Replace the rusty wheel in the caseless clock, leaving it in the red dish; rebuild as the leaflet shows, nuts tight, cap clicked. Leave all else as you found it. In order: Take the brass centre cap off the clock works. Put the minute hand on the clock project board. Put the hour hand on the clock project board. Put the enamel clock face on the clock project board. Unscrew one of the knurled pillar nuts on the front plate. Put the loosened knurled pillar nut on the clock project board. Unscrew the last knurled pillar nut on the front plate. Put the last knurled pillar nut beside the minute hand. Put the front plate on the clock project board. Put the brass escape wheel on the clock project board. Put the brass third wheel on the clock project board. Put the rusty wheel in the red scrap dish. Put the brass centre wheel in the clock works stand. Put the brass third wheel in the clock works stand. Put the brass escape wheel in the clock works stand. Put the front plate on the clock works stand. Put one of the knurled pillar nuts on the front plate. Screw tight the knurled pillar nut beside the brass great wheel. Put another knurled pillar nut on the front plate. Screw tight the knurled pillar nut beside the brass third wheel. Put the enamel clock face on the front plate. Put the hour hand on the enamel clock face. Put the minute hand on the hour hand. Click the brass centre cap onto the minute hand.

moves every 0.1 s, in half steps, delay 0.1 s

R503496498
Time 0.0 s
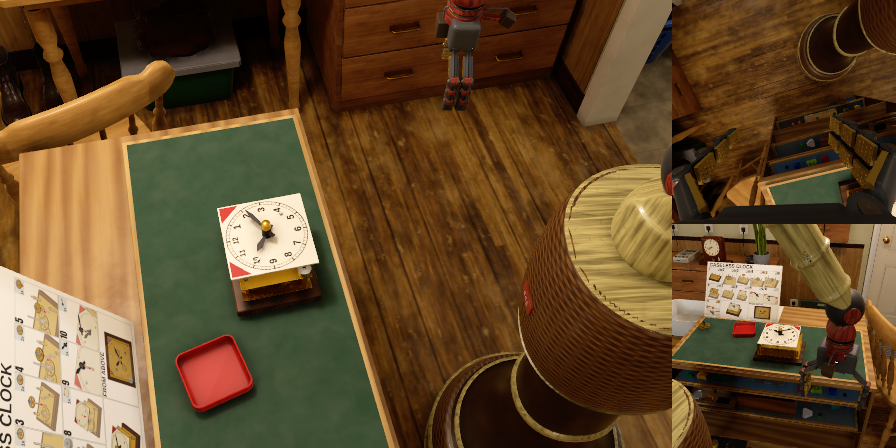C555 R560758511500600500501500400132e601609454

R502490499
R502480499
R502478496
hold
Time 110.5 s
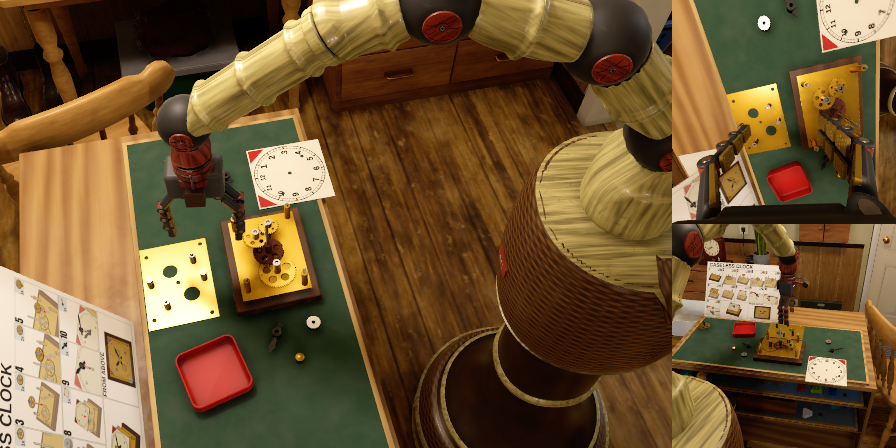C555 R446769431498600500600502506100e534642429

R589466554499514496460
R589480554498514497460
R580502548499512498460
R562522536501510497460
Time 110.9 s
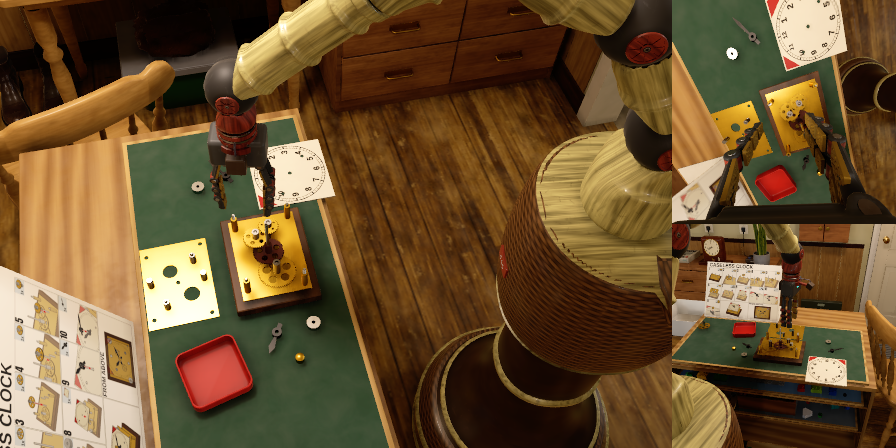C555 R464763442498600499600502496064e546628434

R536546522501506497466
R514560510
R507562503
R503552501
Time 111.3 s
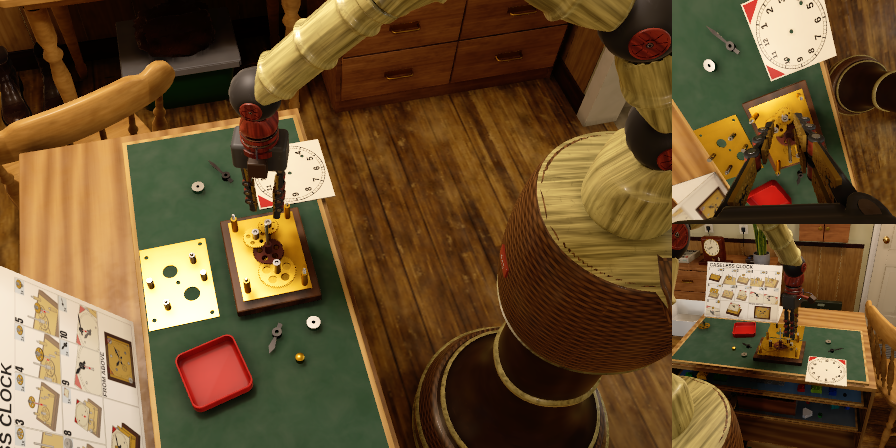C555 R470774446499600499600500493027e547629437

R504526499
R504504499
hold
hold
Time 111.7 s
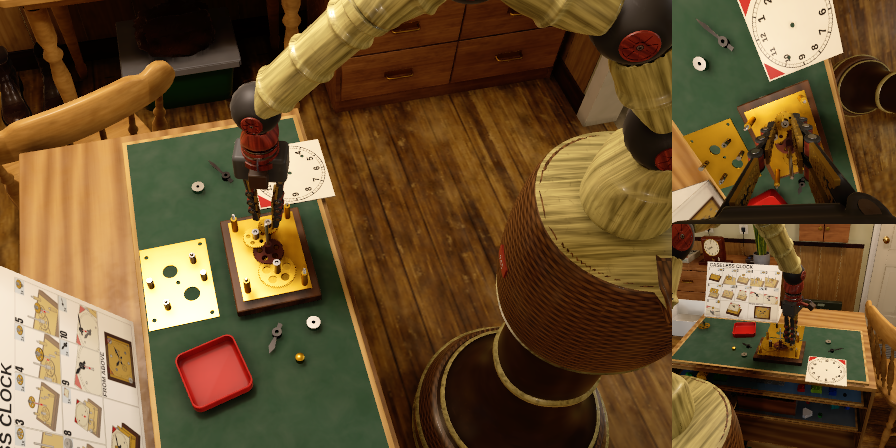C555 R470780446499600499600501493025e544633438

hold
hold
R500498500
R500498500
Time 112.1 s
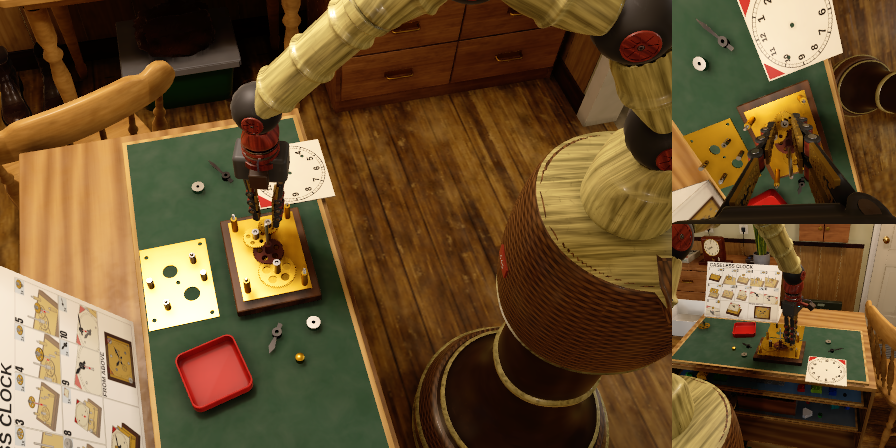C555 R470780446499600499600500493025e544633437

hold
hold
R503512501
R503526501500500500475
R503528501
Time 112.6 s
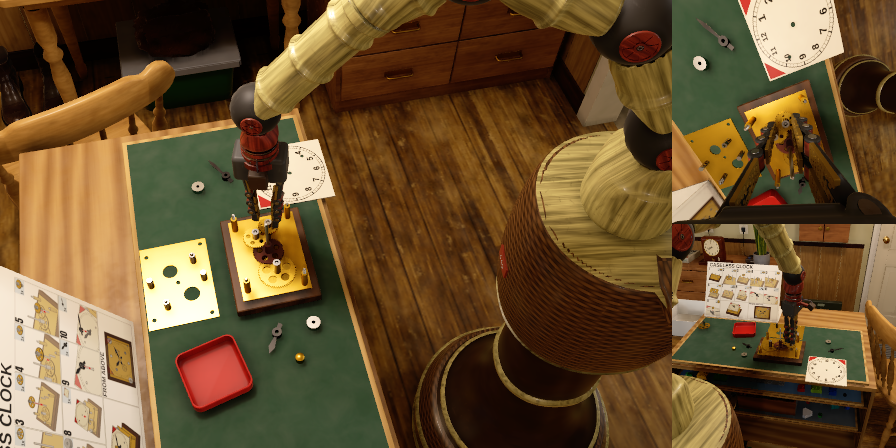C555 R470781446499600499600501493025e543634437

R500516500
hold
hold
R503496501
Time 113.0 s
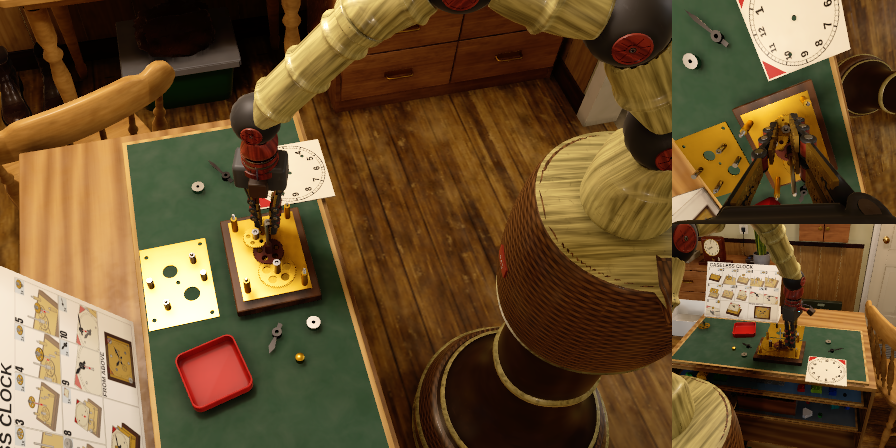C555 R470786445500600499600500493014e541637438

hold
hold
Re488500501
hold
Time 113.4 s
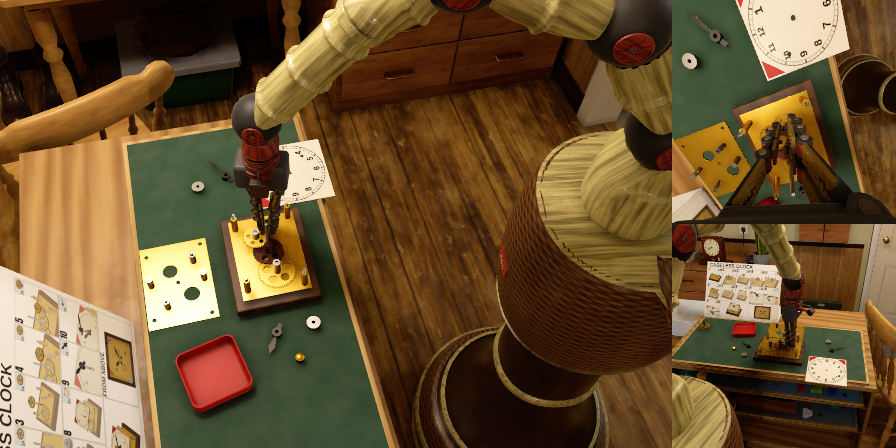C555 R470786445500600499600500493011e541637438

hold
hold
R501484502
R501470502
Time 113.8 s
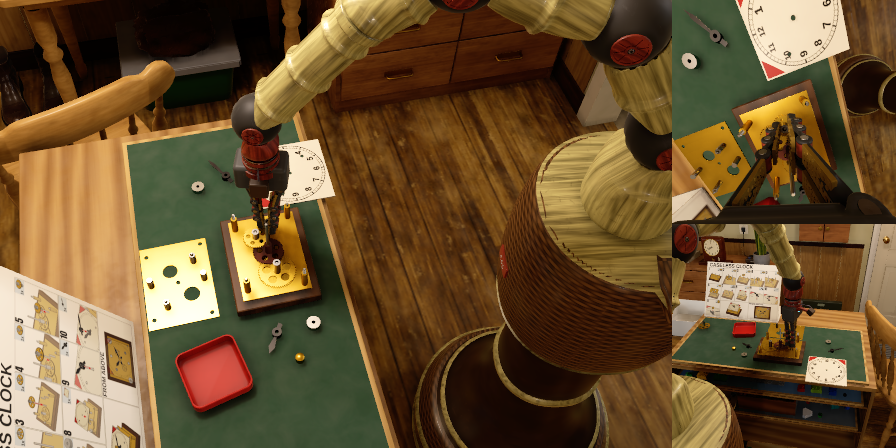C555 R470786445500600499600500493010e541636438

R501450502
R497436502
R472436512
R442446521
